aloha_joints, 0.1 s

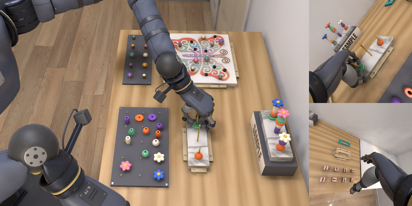R joints 96 45 -75 102 -113 87 -125, 588 -185 243, 0 0 -100, 100 0 0, 96, tips 15 -12 123, 21 106 124, 4 106 125, -13 107 122, -28 104 102. L joints 97 55 -119 99 53 -42 64, 607 287 15, 3 0 -100, -100 3 -3, 12, tips 16 -28 107, 18 -64 109, 6 -45 64, -10 -42 58, -22 -41 52. Torso joints 620. Camera 782 -426 890, -28 62 -73, 91 41 0
[1.696, 0.955, -2.073, 1.724, 0.924, -0.738, 1.121, 0.13, 0.016, -0.028, 0.107, 0.018, -0.064, 0.109, 0.006, -0.045, 0.064, -0.010, -0.042, 0.058, -0.022, -0.041, 0.052, 1.673, 0.783, -1.315, 1.787, -1.969, 1.517, -2.176, 1.00, 0.015, -0.012, 0.123, 0.021, 0.106, 0.124, 0.004, 0.106, 0.125, -0.013, 0.107, 0.122, -0.028, 0.104, 0.102, 0.620]

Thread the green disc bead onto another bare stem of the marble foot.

[1.687, 0.953, -2.071, 1.720, 0.913, -0.735, 1.129, 0.14, 0.016, -0.026, 0.107, 0.018, -0.066, 0.109, 0.006, -0.044, 0.065, -0.010, -0.042, 0.057, -0.021, -0.040, 0.052, 1.673, 0.783, -1.315, 1.786, -1.969, 1.516, -2.177, 1.00, 0.015, -0.012, 0.123, 0.021, 0.106, 0.124, 0.004, 0.106, 0.125, -0.013, 0.107, 0.122, -0.028, 0.104, 0.102, 0.620]
